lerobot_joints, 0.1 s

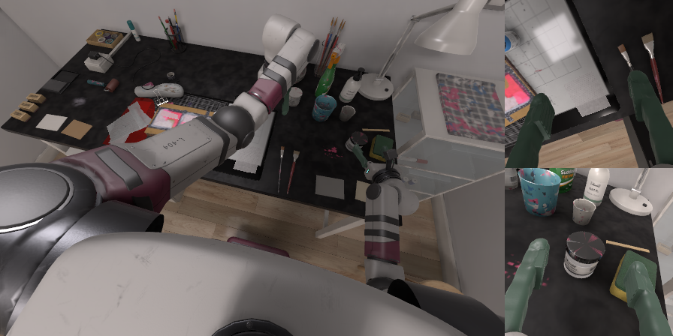R joints 2 12 94 31 -26 160, 541 -290 104, 93 16 -33, 17 -99 0, 79. L joints 63 -10 51 4 -109 -165, 563 68 204, 0 0 -100, -18 -98 0, 78. Torso joints 842. Camera 110 15 669, 42 11 -90, 25 -97 0
{"right_j1.pos": 1.6, "right_j2.pos": 11.5, "right_j3.pos": 93.5, "right_j4.pos": 30.7, "right_j5.pos": -25.7, "right_j6.pos": 159.6, "right_grip.pos": 79, "left_j1.pos": 62.9, "left_j2.pos": -9.7, "left_j3.pos": 50.7, "left_j4.pos": 4.0, "left_j5.pos": -109.0, "left_j6.pos": -165.3, "left_grip.pos": 78, "t1.pos": 842.0}

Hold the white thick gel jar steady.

{"right_j1.pos": 1.6, "right_j2.pos": 11.6, "right_j3.pos": 94.6, "right_j4.pos": 29.8, "right_j5.pos": -26.6, "right_j6.pos": 160.7, "right_grip.pos": 79, "left_j1.pos": 63.3, "left_j2.pos": -9.5, "left_j3.pos": 51.2, "left_j4.pos": 4.3, "left_j5.pos": -109.8, "left_j6.pos": -165.2, "left_grip.pos": 78, "t1.pos": 816.8}
